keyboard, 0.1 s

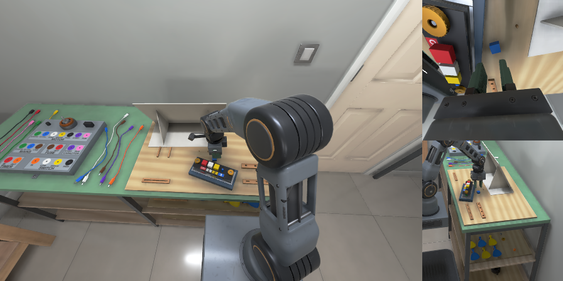R 25 578 410, 11 99 0, 3 0 100, 27. Base. Head 2 50. Camera 661, 0 77 64, 100 0 0

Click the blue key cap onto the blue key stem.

> f7 w2 q1
